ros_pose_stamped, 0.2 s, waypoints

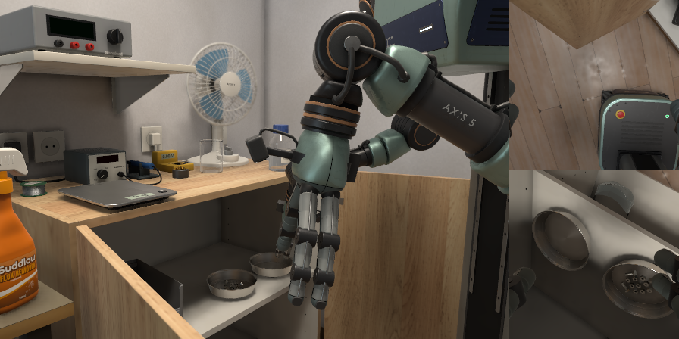R 254 -426 625, 7 -51 -86, 32 83 -46, 101, tips 0 -60 146, 12 58 147, -12 58 147. L 363 268 831, 21 0 -98, 0 -100 0, 126, tips 0 75 145, 12 -74 147, -12 -74 147. Camera 448 708 1005, -9 -98 -16, -100 9 1
right_pose: {position: {x: 0.2537, y: -0.4264, z: 0.6246}, orientation: {x: 0.150, y: 0.953, z: -0.253, w: 0.075}}
right_gripper: {position: 0.1011}
right_thumb: {thumb_x: 0.0000, thumb_y: -0.0598, thumb_z: 0.1455}
right_index: {index_x: 0.0115, index_y: 0.0583, index_z: 0.1469}
right_middle: {middle_x: -0.0115, middle_y: 0.0584, middle_z: 0.1469}
left_pose: {position: {x: 0.3626, y: 0.2679, z: 0.8306}, orientation: {x: 0.994, y: 0.000, z: 0.106, w: 0.001}}
left_gripper: {position: 0.1261}
left_thumb: {thumb_x: 0.0000, thumb_y: 0.0751, thumb_z: 0.1454}
left_index: {index_x: 0.0115, index_y: -0.0741, index_z: 0.1465}
left_middle: {middle_x: -0.0115, middle_y: -0.0741, middle_z: 0.1465}

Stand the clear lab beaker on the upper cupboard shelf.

right_pose: {position: {x: 0.2566, y: -0.3976, z: 0.6726}, orientation: {x: 0.201, y: 0.955, z: -0.200, w: 0.081}}
right_gripper: {position: 0.1017}
right_thumb: {thumb_x: 0.0000, thumb_y: -0.0602, thumb_z: 0.1455}
right_index: {index_x: 0.0115, index_y: 0.0587, index_z: 0.1468}
right_middle: {middle_x: -0.0115, middle_y: 0.0587, middle_z: 0.1468}
